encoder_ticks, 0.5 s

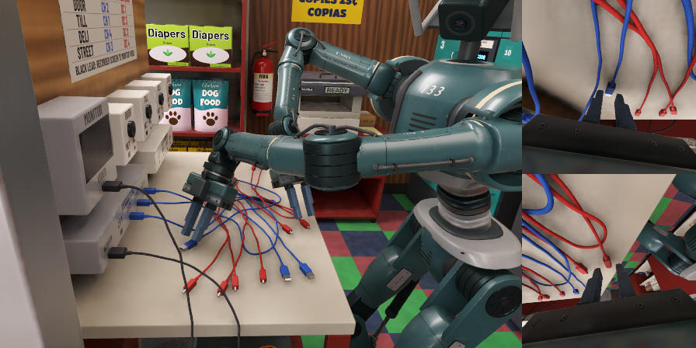R joints 112 24 -134 114 -39 28 111, 338 -7 34, -23 53 -82, -92 -39 1, 26. L joints 85 6 -99 67 -123 91 -67, 595 81 33, 38 41 -83, -75 66 -1, 22. Torso joints 400. Base. Camera 509 766 456, -8 -92 -38, -100 7 4
3322,2325,522,3344,1603,2366,3313,26,3011,2120,919,2812,648,3085,1286,22,400,0,0,2048

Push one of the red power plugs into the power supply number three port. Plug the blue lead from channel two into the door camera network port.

3307,2319,512,3339,1597,2348,3312,26,2998,2116,911,2803,640,3072,1292,22,400,0,0,2048
